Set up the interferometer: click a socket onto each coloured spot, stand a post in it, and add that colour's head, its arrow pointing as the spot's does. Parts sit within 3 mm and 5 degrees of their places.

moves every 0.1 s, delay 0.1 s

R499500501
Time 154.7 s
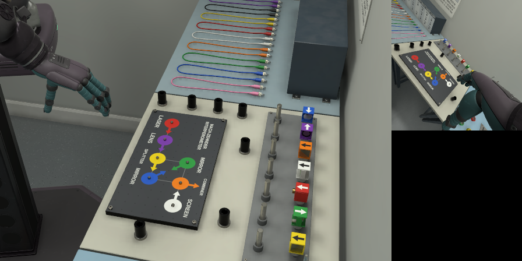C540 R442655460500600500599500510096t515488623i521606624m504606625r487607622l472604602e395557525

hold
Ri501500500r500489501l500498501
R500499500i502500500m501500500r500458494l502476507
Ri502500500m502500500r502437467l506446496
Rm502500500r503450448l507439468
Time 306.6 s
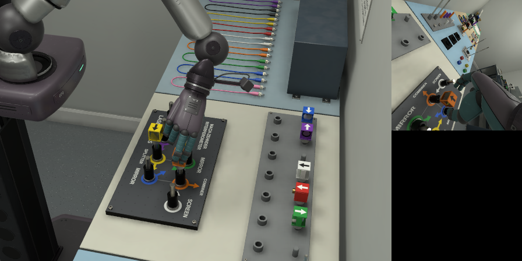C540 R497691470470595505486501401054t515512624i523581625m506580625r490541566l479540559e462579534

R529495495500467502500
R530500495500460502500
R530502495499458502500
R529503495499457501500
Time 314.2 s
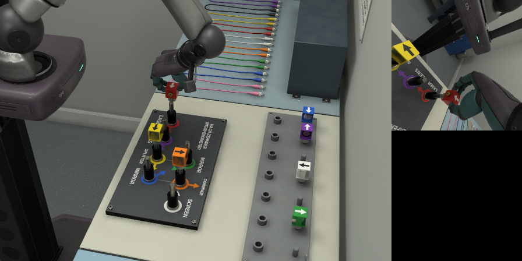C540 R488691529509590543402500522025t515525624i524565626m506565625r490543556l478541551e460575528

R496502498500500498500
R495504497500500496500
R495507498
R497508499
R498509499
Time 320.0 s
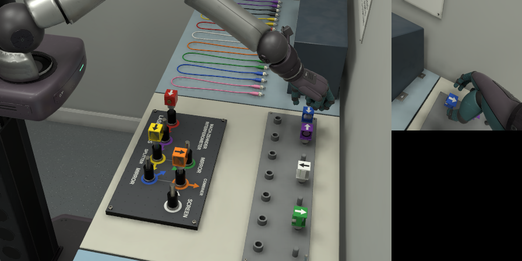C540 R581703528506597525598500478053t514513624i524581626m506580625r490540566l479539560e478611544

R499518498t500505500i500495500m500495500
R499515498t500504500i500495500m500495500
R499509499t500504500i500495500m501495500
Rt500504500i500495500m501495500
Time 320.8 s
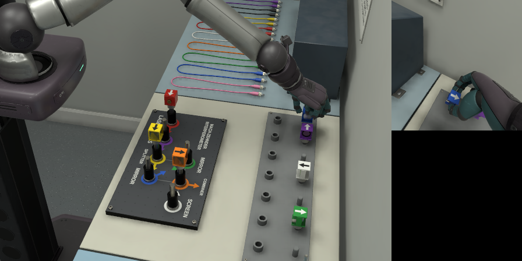C540 R581709527506597525598500478029t515523624i524567626m506567625r490540566l479539560e480614543

Rt500499500i500499500m500497500
Rt500505499i499497499m500498499l500500499
R498500500t501512497i499495498m500496498r500500497l500500497
hold
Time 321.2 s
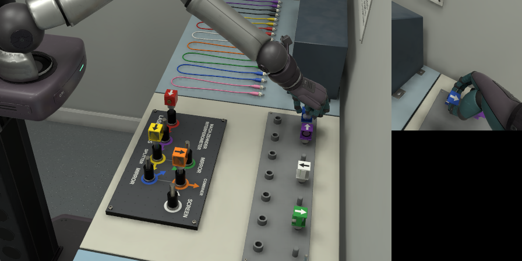C540 R581709527506597525598500478027t515524624i524565626m507565626r490540566l479539559e480614543

Ri500494499m500495499r500500497l501500497
Rm499495498r500500497l501500498
Rl500500498
R499497499r500500497l500500498
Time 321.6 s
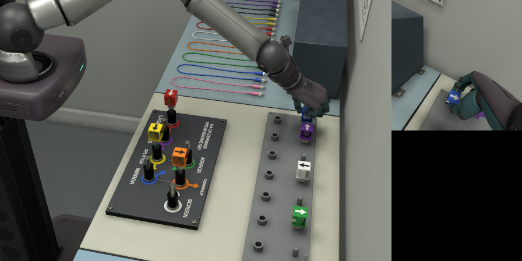C540 R581709528506597525598500478025t515526624i525566626m506564625r491540561l479539555e479614543

R499489499
R497479498i498493498r500500497l500501498
R493473497500498499500
R486473493500496499500
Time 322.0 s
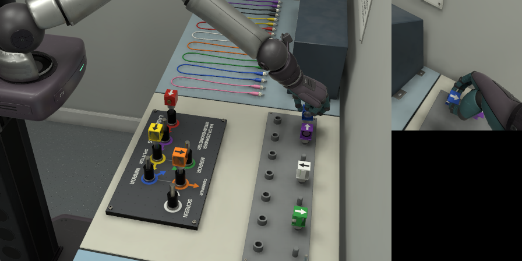C540 R581705527506597525598500478025t515526624i524566626m506564625r491540559l479540553e478611544

R477476488500491500500t501510498r499501499l500501498
R468479482500484500500t501511498
R458482477500475501500
R450485474500467500500t502512497i499492497m501495498r500501499l500501499
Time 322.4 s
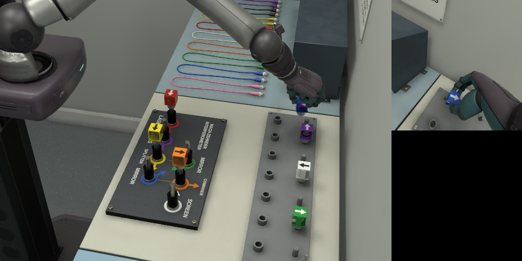C540 R573697523503597526600499492024t514526624i524565626m506564625r490540557l478541551e475599538

R444487472500462500500t502514497i499491497m501494498
R442488471500459500500m500494498r500502499
R441488470500458501500
R440488470500458501500
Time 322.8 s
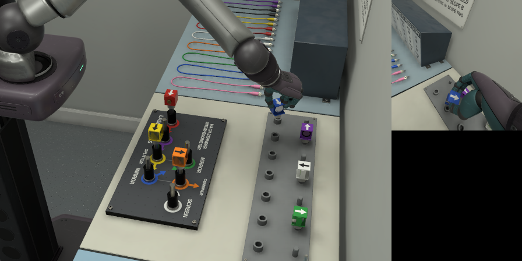C540 R553693513491597523593499537024t514526624i524565625m506564625r490542556l478542551e474590525

R440488470501458501500
R439489470501459501500
R440489469500459501500
R440488469500458501500
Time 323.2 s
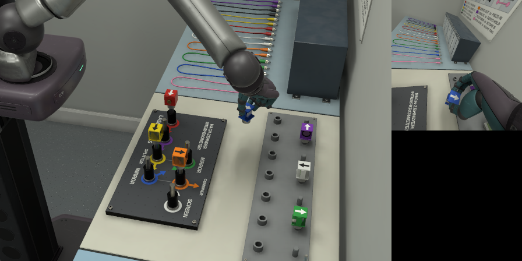C540 R529688501480597514558499582024t514526624i524565625m506564625r490542556l478542551e473587516

R439488470500458502500
R439489470500458502500
R439489471500459502500
R439489470499459501500
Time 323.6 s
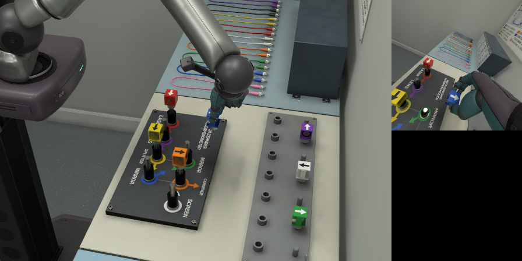C540 R510685492476597504516500599024t514526624i524565625m506564625r490542556l478542551e472584513

R441489471499460501500t503514497r500501500
R444490473499462501500
R450494476499467502500
R457499479499473502500
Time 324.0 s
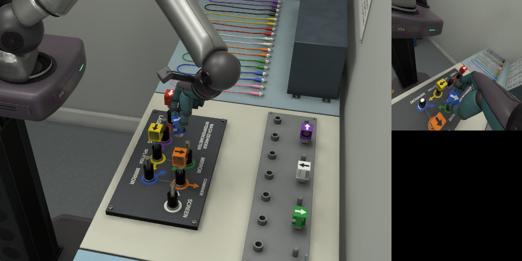C540 R490681482477597492469500595024t515526624i524565625m506564625r490543556l478542551e467579514

R465506482499481501500
R472512485500487501500
R480519489500492501500
R487522493500495501500
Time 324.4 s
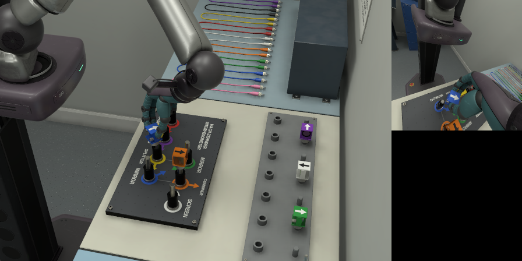C540 R477685475479597487447500585024t515526624i524565625m506564625r490543556l478542551e467579514

R492519496
R496512498
R498506499
hold
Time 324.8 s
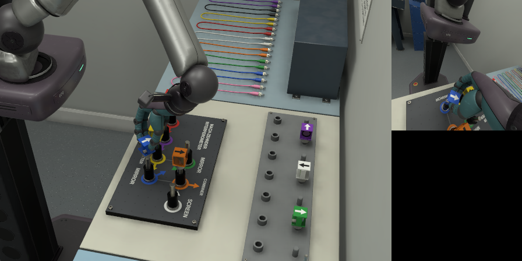C540 R476690474478597486445500584024t515526624i524565625m506564625r490543556l478542551e470582513

hold
hold
R499501502499503499500
R499502504498506498500
R499505504
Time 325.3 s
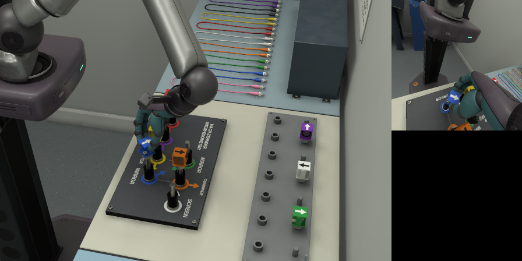C540 R476691474479597486447501585024t515526624i524565625m506564625r490543556l478542551e469582513

R498507502
R498509500
R499510499
R499509499
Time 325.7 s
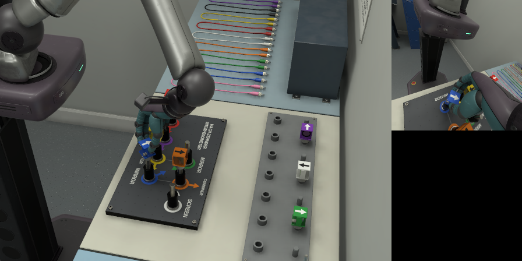C540 R476694475479597485450502586024t515526624i524565625m506564625r490543556l478542551e470583513

R499507500
R499504500
hold
hold
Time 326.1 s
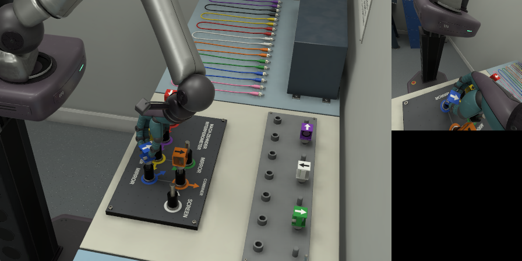C540 R476696475479597485450502586024t515526624i524565625m506564625r490543556l478542551e471584513

R499502500t501507498i499495499m500498499
Rt499500500i500499500m500500501
Rt500498500i500502500m500502500
R499502499t500496500i500504500m500505500
Rt500490500i500512500m500512500r500499502l500499501
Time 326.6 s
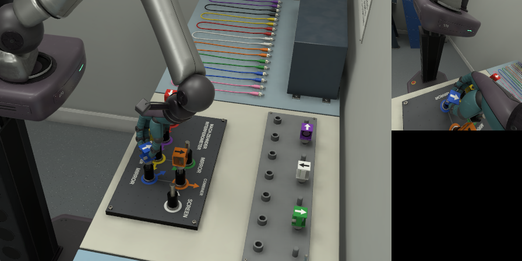C540 R476697475479597485450502586027t515524624i524567626m506565625r490543556l478542551e472585513

Rt500488500i500514500m500515500r500500504l501497503
Rt500492500r500499504l500499504
Ri499504500r500497504l500499503
Rr500497504l500499506
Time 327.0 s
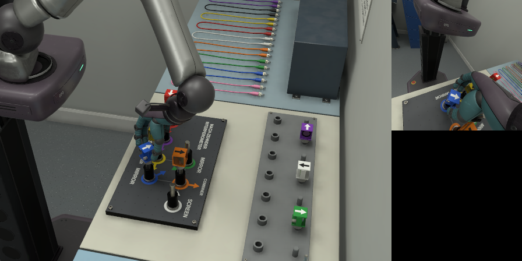C540 R476697475479597485450502586053t515513624i524581626m506580625r490542560l478540554e472585513

R498498500r500499505
R498489500
R499479500r500500502
R503474500500501499500r500500501
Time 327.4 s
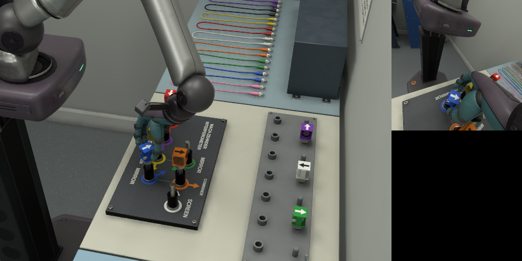C540 R476695475479597485450502586054t515512624i523581626m506581625r490540565l478539559e470583513

R508475499501502499500
R518481499501503498500
R528488498502505497500
R540495498503508494500
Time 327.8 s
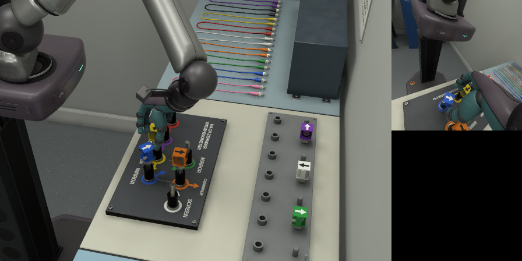C540 R480687475481597487452502588054t515512624i523581626m506581625r490540566l478539559e468580513

R548500497504511492500
R555505496505514490500
R560507496505516489500
R562509497504516488500
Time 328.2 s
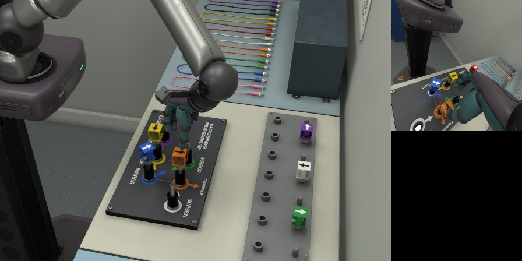C540 R501688474490599495468502595054t515512624i523581626m506581625r490540566l478539559e473586506

R562509497504516487500
R562509498503516486500
R562508497502517486500
R562508498502516486500
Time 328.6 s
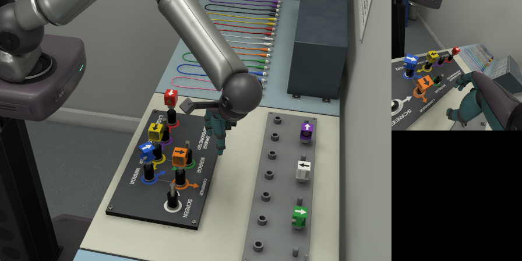C540 R525691474505600499487501599054t515512624i523581626m506581625r490540566l478539559e477593500

R562509498501516486500
R563510498500516486500
R562510498500517487500
R560510499499516487500
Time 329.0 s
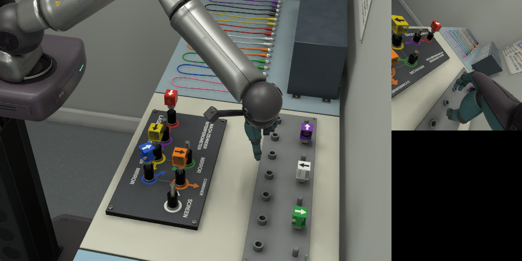C540 R548694473520598498508501600054t515512624i523581626m506581625r490540566l478539559e480601496

R556512499499514489500
R547515499499510491500
R536517499
R521515499
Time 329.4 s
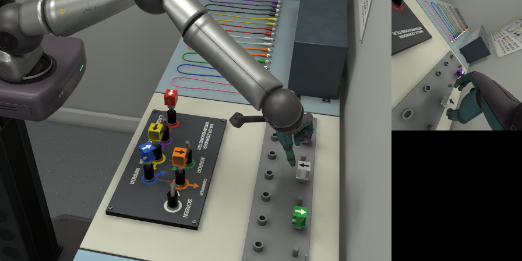C540 R565699473529596494520500598054t515512624i523581626m506581625r490540566l478539559e484611494

R510512499499501498500
hold
hold
R499500500500500500500
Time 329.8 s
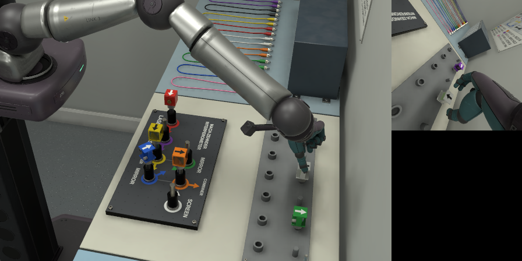C540 R569703473530595493522500598054t515512624i523581626m506581625r490540566l478539559e485615493

hold
hold
R498507501t500505500i500495500m500495500
R498514501
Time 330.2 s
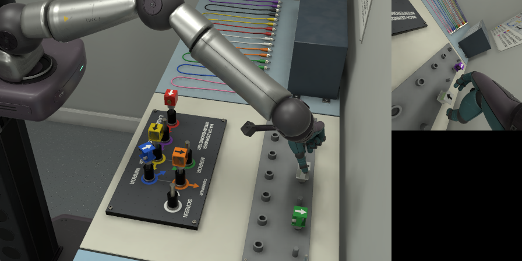C540 R569703473530595493521500598053t515512624i523580626m506581625r490540566l478539559e485615493

R498518501t500505500i500495500m500495500e501510493
R499515500t500504500i500494500m500495500e501510494
R498509500t500504500i500494500m500495500
R498504500t500504500i500494500m500495500
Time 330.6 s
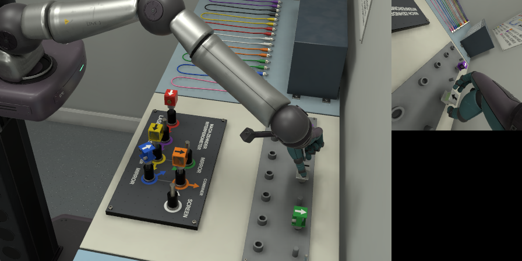C540 R569709473530595493522500598040t515518624i523573626m506574625r490540566l478539559e485618491

Rt500504500i500494500m500495500
Rt500504500i500494500m500495500
Rt500504500i500494500m500495500
Rt500504500i500493500m500495500
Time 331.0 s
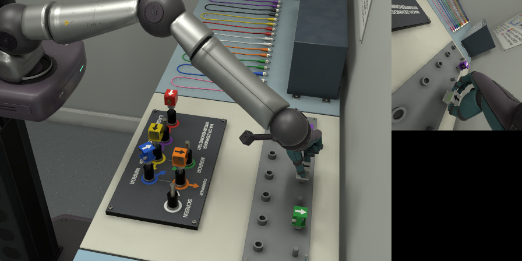C540 R569709473530595493521500598029t515523624i524566626m506567625r490540566l478539559e485618492

Rt499500500i500499499m500495500
Rt500504499i500496498m500499499
Rt501511497i499495498m500498498r500500498l501501498
Rt501517496i499493498m500496497r500500497
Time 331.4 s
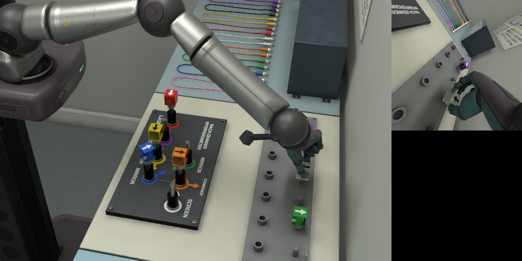C540 R569709473530595493521500598026t515523624i524563625m506565625r490540566l478539559e485618491

Rm500493498l501501497
Rm500492498r500500497
Rt501512497r500500497l500500498
Rm500492497r500500497l500500498
